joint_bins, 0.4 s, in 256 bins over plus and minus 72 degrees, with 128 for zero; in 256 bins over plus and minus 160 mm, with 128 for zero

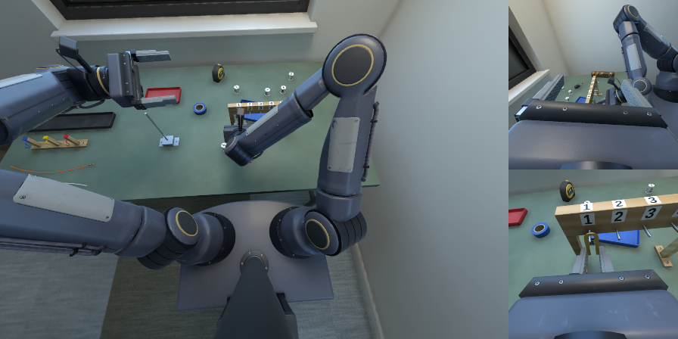R joints -17 51 32 122 58 -75 132, 472 23 97, 86 0 -51, 0 -100 0, 21. L joints 27 10 5 101 63 91 48, 421 186 347, 17 -98 -8, -96 -14 -26, 110. Torso joints 428. Camera 32 -2 638, 40 -3 -91, -6 -100 0

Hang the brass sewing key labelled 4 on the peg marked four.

126 125 130 134 131 125 131 0 128 128 128 128 128 128 128 255 128
